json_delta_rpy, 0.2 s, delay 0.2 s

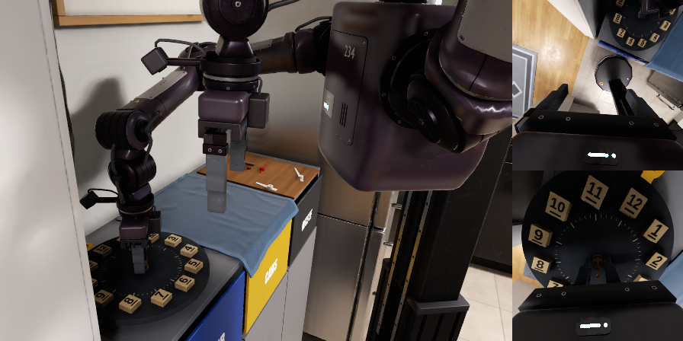R 487 -64 49, 0 0 -100, -1 -100 0, 23. L 329 161 342, 0 0 -100, -28 -96 0, 110. Base. Camera 365 605 553, -14 -90 -40, -99 14 5

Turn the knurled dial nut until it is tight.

{"right": {"grip": 0.31}}
